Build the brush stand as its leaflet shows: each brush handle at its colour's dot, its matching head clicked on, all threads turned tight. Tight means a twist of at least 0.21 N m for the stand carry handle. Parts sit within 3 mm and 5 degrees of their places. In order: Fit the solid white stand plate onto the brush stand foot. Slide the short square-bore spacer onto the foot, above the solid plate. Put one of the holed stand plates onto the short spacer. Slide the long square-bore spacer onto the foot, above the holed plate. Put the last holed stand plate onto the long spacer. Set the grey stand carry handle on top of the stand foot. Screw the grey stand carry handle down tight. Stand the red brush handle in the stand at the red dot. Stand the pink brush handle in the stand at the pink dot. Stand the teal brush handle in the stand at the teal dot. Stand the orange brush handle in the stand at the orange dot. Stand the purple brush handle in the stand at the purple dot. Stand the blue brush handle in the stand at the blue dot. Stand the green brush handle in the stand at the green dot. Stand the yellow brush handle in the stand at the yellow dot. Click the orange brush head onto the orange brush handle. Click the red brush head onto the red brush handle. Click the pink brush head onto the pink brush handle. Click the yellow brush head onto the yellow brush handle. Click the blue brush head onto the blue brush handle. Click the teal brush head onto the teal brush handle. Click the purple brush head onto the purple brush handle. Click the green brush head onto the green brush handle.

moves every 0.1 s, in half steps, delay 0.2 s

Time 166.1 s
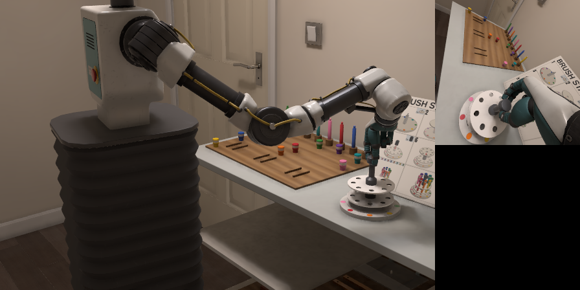C520 R604643607499600500523500597023t514527625i524565626m506565626r490540566l479539559e524611574

R497496503499606499500t504522493i498488496m500488495r500500497
R497496503499608499500r500500497l501501497
R497496503500612500500
R497496503500612500500t505522493r500500497l500500498
R499496501499610501500t506522493l500500498
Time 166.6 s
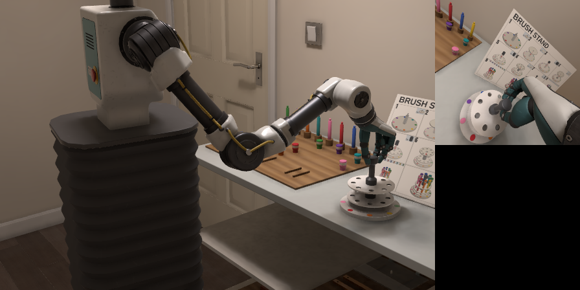C520 R604643607500600501594500534022t513528624i524565625m506565625r490540561l479540555e510625581

R499496501497602500500r500501497l500500498
R497496503497576500500
R497496500497552500500t508522493i498489497r500501498l500501498
R497496500500488500500t511522493m499487495r500501498
R497496500
